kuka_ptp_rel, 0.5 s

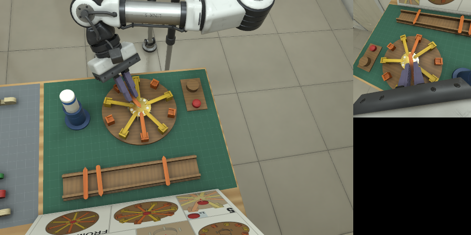R joints -25 87 95 134 127 112 -125, 625 -179 58, 58 22 -78, 37 -93 1, 9. Torso joints 569. Camera 980 -266 694, -36 25 -90, 35 93 12

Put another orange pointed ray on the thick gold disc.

PTP_REL {A1 6.26, A2 14.42, A3 8.97, A4 0.27, A5 -10.70, A6 -10.85, A7 -15.94}
GRIP(6.4)
SET_torso({t1 -0.9})
